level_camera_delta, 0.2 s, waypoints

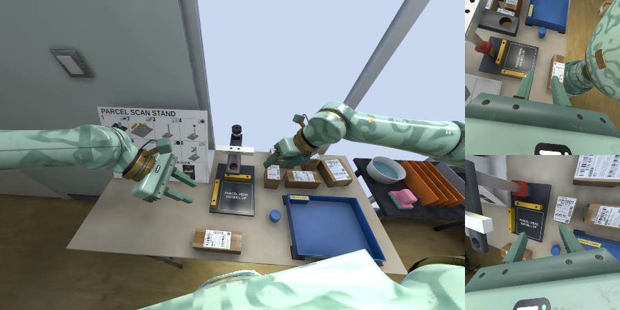R 145 411 312, -37 92 14, 90 32 28, 64. L -112 372 192, 64 77 -4, -9 2 -100, 35. Base. Head -12 49. Camera 592, 0 76 65, 100 0 0

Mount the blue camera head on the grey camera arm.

R500512487506482502500 L500500500 B500500500
